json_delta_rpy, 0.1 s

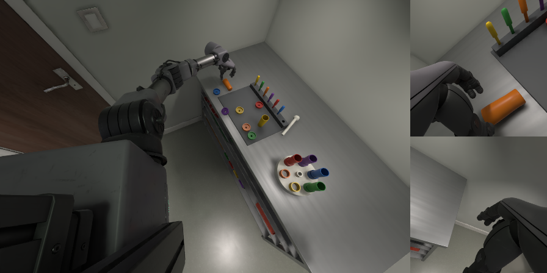R 486 -386 1226, 0 0 -100, 100 0 0, 96, tips 15 -12 123, 26 105 124, 5 106 125, -16 106 122, -40 102 103. L 420 767 931, -1 2 -100, -96 -26 0, 54, tips 15 -12 125, 24 -81 126, 5 -81 125, -11 -40 66, -27 -37 59. Base. Head 81 66. Camera 169 59 1617, 6 40 -91, 99 -15 0

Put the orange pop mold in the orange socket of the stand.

{"left": {"position": {"x": 0.2, "y": -0.2, "z": -7.0}}}
